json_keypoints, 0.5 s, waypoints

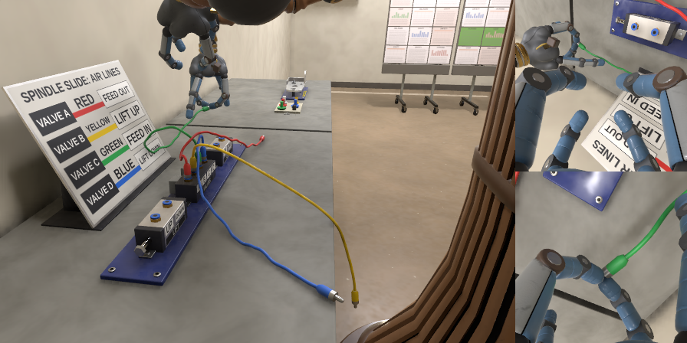R 733 -418 109, 1 4 -100, 96 -27 0, 0, tips 0 -9 163, 120 0 175, 0 9 163, -119 0 175. L 695 -146 310, 18 -62 -76, -76 41 -51, 60, tips 0 40 179, 40 0 179, 0 -40 179, -40 0 179. Base. Camera 359 855 414, 15 -91 -38, -99 -16 0
{"right": {"points": [732.1, -422.9, 228.7, 723.5, -414.9, 108.8, 742.8, -420.2, 108.8], "thumb": [0.0, -8.6, 162.8], "index": [120.5, -0.2, 175.4], "middle": [-0.3, 9.5, 163.0], "ring": [-119.1, -0.1, 175.4]}, "left": {"points": [673.1, -71.3, 401.5, 664.0, -129.3, 289.4, 725.0, -161.9, 330.1], "thumb": [0.0, 39.9, 179.2], "index": [40.1, 0.4, 178.9], "middle": [0.2, -39.9, 178.6], "ring": [-40.3, 0.1, 179.0]}, "base": [0.0, 0.0, 0.000]}

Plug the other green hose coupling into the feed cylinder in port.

{"right": {"points": [724.2, -485.1, 259.2, 714.9, -444.2, 146.3, 734.7, -446.9, 145.5], "thumb": [0.0, 6.3, 148.8], "index": [122.5, 0.1, 174.2], "middle": [-0.4, -14.7, 141.1], "ring": [-122.9, -0.1, 173.3]}, "left": {"points": [673.0, -136.6, 410.4, 663.8, -194.5, 298.2, 725.2, -227.2, 339.0], "thumb": [0.0, 40.6, 179.1], "index": [39.9, 0.4, 179.0], "middle": [0.1, -39.8, 178.6], "ring": [-40.6, 0.0, 179.1]}, "base": [0.1, -0.1, 0.000]}
